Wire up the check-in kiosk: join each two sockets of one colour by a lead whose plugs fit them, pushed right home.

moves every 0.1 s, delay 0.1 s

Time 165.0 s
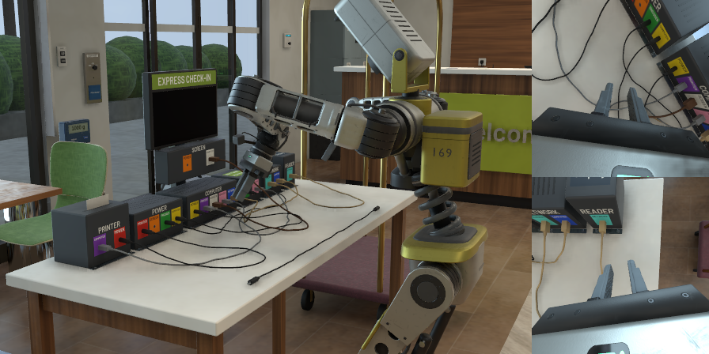C512 R551608853451586512524500597027e626553793 L480608697453587484468500595027e490534641

B457500512
B456499512
B464499510
B479500505
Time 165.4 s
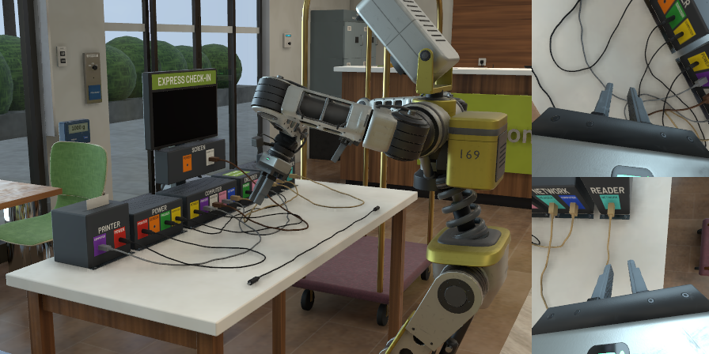C512 R562607843451586511521500598027e639553785 L495607684453587482464500593027e509534627

hold
hold
hold
hold
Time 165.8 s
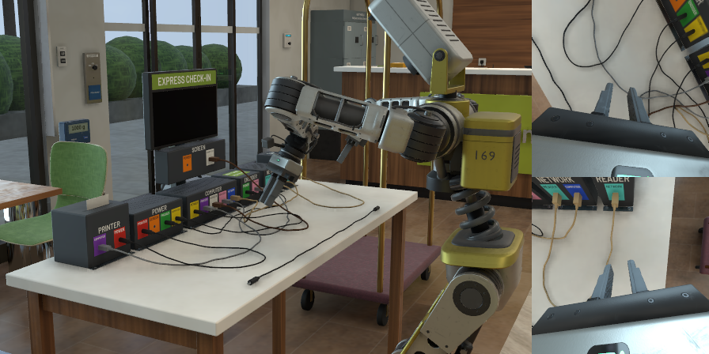C512 R563608841451586510520500598027e640553784 L498608682453587482464500593027e511534626

hold
hold
R501501495500503500492 L500501495500499500492
R503501489500507500500 L500501489500498500500
